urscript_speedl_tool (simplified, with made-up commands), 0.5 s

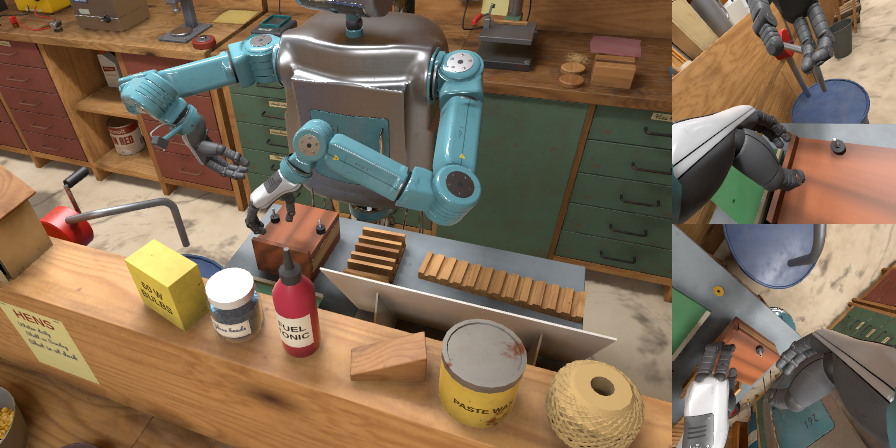R -238 601 918, 88 44 -16, -31 80 51, 33, tips 15 23 124, 24 72 125, 7 72 125. L -176 701 852, 0 99 15, 93 -6 37, 46, tips 15 -16 124, 24 -77 125, 6 -77 125. Base. Camera 835, -4 64 77, 100 6 0

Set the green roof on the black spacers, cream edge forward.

right: speedl(in_tool([0.076, 0.018, 0.033, -0.14, 0.08, -0.10]), a=5)
right: rq_move(164)
right: set_thumb([0.000, -0.025, 0.005])
right: set_index([0.000, 0.012, 0.003])
right: set_middle([0.000, 0.010, 0.003])
left: speedl(in_tool([-0.077, -0.020, 0.000, -0.01, 0.17, -0.68]), a=5)
left: rq_move(132)
left: set_thumb([0.000, 0.000, 0.000])
left: set_index([0.000, 0.000, 0.000])
left: set_middle([0.000, 0.000, 0.000])
set_base([0.000, 0.000, 0.000])
